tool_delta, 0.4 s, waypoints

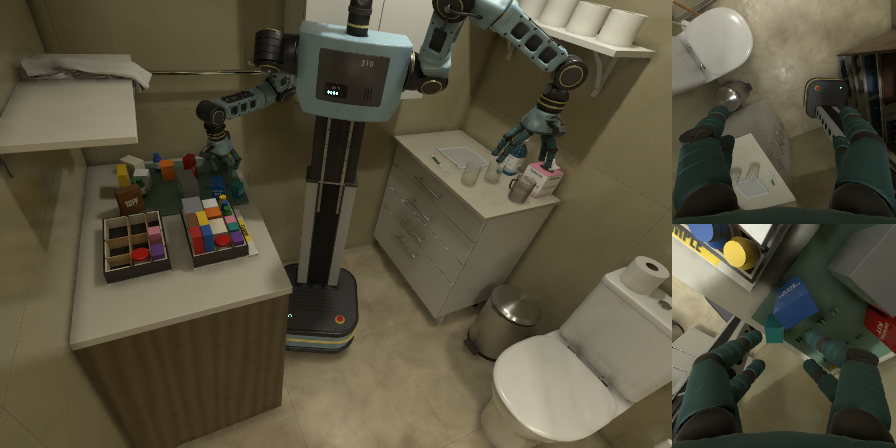R -309 710 1110, 9 98 19, -91 0 41, 44, tips 19 -30 131, 19 30 131, -19 30 131, -19 -30 131. L 554 404 838, 0 100 0, -100 0 0, 112, tips 19 66 131, 19 -66 131, -19 -66 131, -19 66 131. Base. Camera 863, 8 64 77, 99 -13 0

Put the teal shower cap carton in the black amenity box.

R458481552500469500499t500499500i500500500m500500500r500500500 L500500500 B500500500
